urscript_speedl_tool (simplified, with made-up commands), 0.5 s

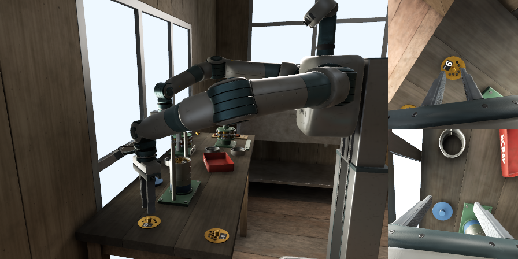R -134 379 1262, 0 100 0, 97 0 -25, 106. L -158 465 865, 0 100 0, -51 0 86, 38. Base. Camera 1323, 0 23 97, 100 1 0

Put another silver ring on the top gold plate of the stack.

right: speedl(in_tool([0.214, -0.036, 0.095, 0.00, 0.00, 0.00]), a=5)
right: rq_move(43)
left: speedl(in_tool([0.000, 0.000, 0.000, 0.00, 0.00, 0.00]), a=5)
left: rq_move(179)
set_base([0.000, 0.000, 0.000])
